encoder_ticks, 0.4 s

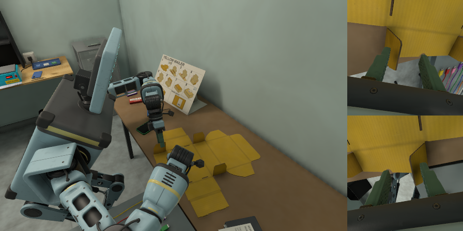R joints 131 61 -87 116 112 -77 45, 465 -208 79, -6 42 -91, 14 -90 -42, 50. L joints 128 28 -83 120 90 -71 102, 434 -10 78, 7 -42 -91, 14 -90 42, 49. Torso joints 245. Base. Camera 386 -755 783, 12 80 -59, 98 -17 -3
3541,2742,1057,3368,3320,1173,2561,50,3509,2369,1099,3412,3068,1238,3203,49,245,0,0,2048

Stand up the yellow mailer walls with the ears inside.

3594,2702,993,3430,3188,1113,2668,29,3558,2330,1067,3419,3035,1168,3254,35,244,0,0,2048
